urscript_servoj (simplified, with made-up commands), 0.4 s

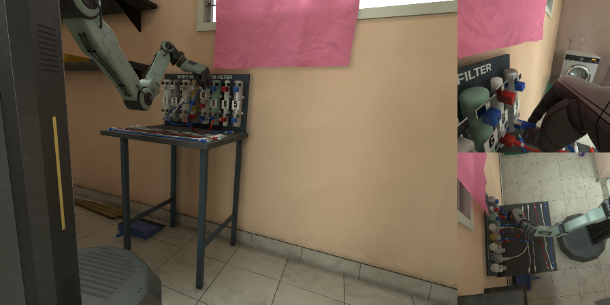R joints 2 42 100 -52 -104 75, 731 -190 972, 50 -24 -83, -17 -97 17, 0, tips 20 43 148, 22 69 150, 8 54 75, -13 52 67. Torso joints 449. Base. Camera -565 -648 887, 95 23 -20, 24 -97 5
servoj([0.0270, 0.7302, 1.7480, -0.9105, -1.8184, 1.3158])
rq_move(255)
set_thumb([0.020, 0.043, 0.148])
set_index([0.022, 0.069, 0.150])
set_middle([0.008, 0.054, 0.075])
set_ring([-0.013, 0.052, 0.067])
set_torso([0.449])
set_base([0.000, 0.000, 0.0000])

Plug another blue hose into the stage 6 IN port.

servoj([0.0320, 0.7584, 1.6696, -0.8945, -1.7757, 1.3563])
rq_move(254)
set_thumb([0.023, 0.061, 0.142])
set_index([0.025, 0.051, 0.143])
set_base([0.000, 0.000, 0.0001])
